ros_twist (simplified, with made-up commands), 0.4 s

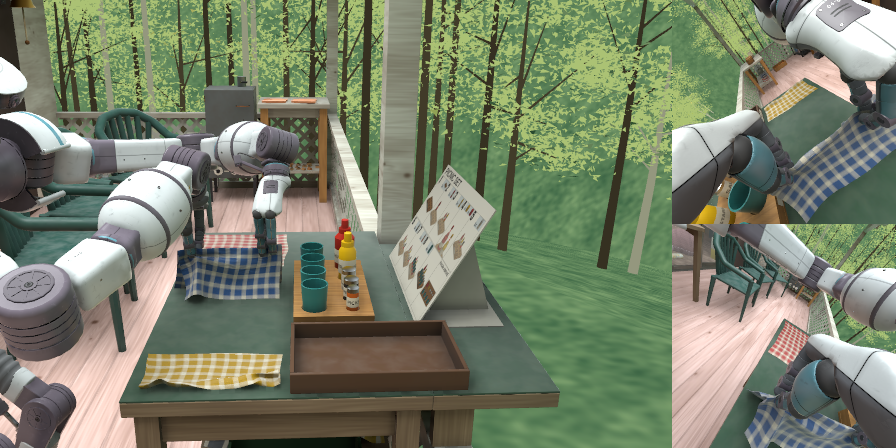R 534 196 116, -1 0 -100, -29 96 1, 0, tips 20 47 154, 30 61 154, 7 60 154. L 701 250 115, 0 0 -100, -28 96 0, 0, tips 21 -47 154, 31 -63 155, 6 -59 154. Base. Camera 1215 -1056 633, -24 92 -31, 97 26 1

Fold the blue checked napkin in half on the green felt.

right_twist: {linear: {x: -0.001, y: 0.000, z: 0.060}, angular: {x: 0.00, y: 0.00, z: 0.00}}
right_gripper: {position: 0.000}
right_thumb: {thumb_x: 0.000, thumb_y: 0.000, thumb_z: 0.000}
right_index: {index_x: 0.000, index_y: 0.000, index_z: 0.000}
right_middle: {middle_x: 0.000, middle_y: 0.000, middle_z: 0.000}
left_twist: {linear: {x: 0.000, y: 0.000, z: 0.060}, angular: {x: 0.00, y: 0.00, z: 0.00}}
left_gripper: {position: 0.000}
left_thumb: {thumb_x: 0.000, thumb_y: 0.000, thumb_z: 0.000}
left_index: {index_x: 0.000, index_y: 0.000, index_z: 0.000}
left_middle: {middle_x: 0.000, middle_y: 0.000, middle_z: 0.000}
cmd_vel: {linear: {x: 0.000, y: 0.000}, angular: {z: 0.000}}
